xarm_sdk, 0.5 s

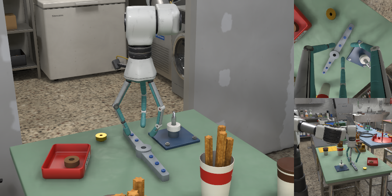R 520 -98 51, 1 1 -100, -99 -11 -1, 60, tips 0 -36 199, 31 18 200, -31 18 200. Base. Camera 784 868 522, -26 -90 -36, -96 28 -1
arm.set_servo_cartesian([520.1, -97.8, 50.9, -179.6, 0.3, -83.5])
arm.set_gripper_position(290)
arm.move_thumb(0.0, -36.2, 199.4)
arm.move_index(31.4, 18.2, 199.5)
arm.move_middle(-31.4, 17.8, 199.8)
base.move(0.0, 0.0, 0.0)

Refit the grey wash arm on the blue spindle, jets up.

arm.set_servo_cartesian([522.6, -63.1, 53.7, -179.9, -0.1, -84.1])
arm.set_gripper_position(291)
arm.move_thumb(0.0, -36.4, 199.4)
arm.move_index(31.6, 18.4, 199.5)
arm.move_middle(-31.0, 17.1, 199.8)
